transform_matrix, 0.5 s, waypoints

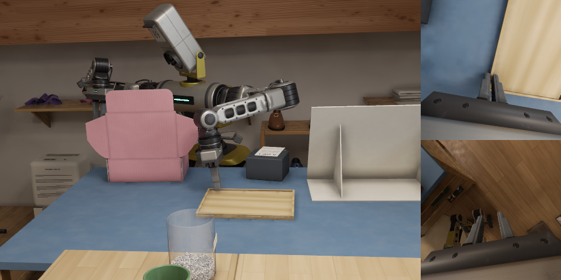R 275 -297 140, 16 -1 -99, -1 -100 1, 30. L 437 392 22, -2 15 -99, 89 45 5, 6. Base. Camera 1634 1267 537, -78 -58 -24, -59 81 -4
right matrix: 0.987 -0.007 0.163 0.275 -0.006 -1.000 -0.006 -0.297 0.163 0.005 -0.987 0.140; gripper: 0.030
left matrix: -0.449 0.893 -0.016 0.437 0.882 0.447 0.150 0.392 0.141 0.053 -0.989 0.022; gripper: 0.006
base: 0.000 0.000 0.000

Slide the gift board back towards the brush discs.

left matrix: -0.467 0.882 0.066 0.555 0.872 0.447 0.198 0.490 0.145 0.150 -0.978 0.022; gripper: 0.000
